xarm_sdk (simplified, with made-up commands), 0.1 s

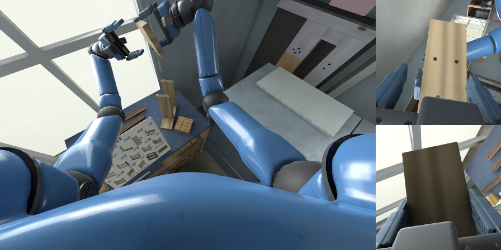R 641 130 1480, 14 89 -44, -16 -42 -89, 90. L 605 188 1481, -30 -86 41, -11 -39 -91, 94. Base. Head -2 62. Camera 96 -5 1742, 47 -2 -88, -4 -100 0
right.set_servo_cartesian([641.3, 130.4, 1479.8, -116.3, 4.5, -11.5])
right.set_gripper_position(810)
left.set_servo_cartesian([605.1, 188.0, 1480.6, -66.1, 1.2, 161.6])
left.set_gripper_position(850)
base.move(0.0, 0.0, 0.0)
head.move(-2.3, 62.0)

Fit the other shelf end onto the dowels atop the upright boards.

right.set_servo_cartesian([659.5, 142.5, 1443.2, -121.1, 3.1, -15.8])
right.set_gripper_position(722)
left.set_servo_cartesian([588.8, 234.2, 1505.8, -69.3, 6.1, 167.4])
base.move(0.0, 0.1, 0.0)
